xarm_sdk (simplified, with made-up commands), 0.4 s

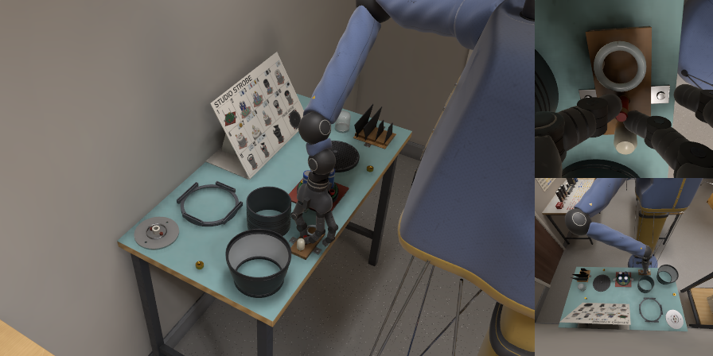R 495 -117 806, 3 15 -99, -99 14 -1, 24, tips 0 -14 178, 15 56 178, -15 11 178. Base. Camera -36 996 2070, 40 -65 -65, -85 -52 0
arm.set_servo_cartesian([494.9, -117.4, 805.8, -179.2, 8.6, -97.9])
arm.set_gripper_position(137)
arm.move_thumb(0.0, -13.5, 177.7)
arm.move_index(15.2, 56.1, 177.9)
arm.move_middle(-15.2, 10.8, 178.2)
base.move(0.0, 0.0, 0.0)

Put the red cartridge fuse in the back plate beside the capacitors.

arm.set_servo_cartesian([494.7, -121.5, 831.1, -179.6, 9.0, -99.5])
arm.set_gripper_position(43)
arm.move_thumb(0.0, -11.4, 176.6)
arm.move_index(15.2, 47.4, 177.9)
arm.move_middle(-15.2, 9.5, 178.1)
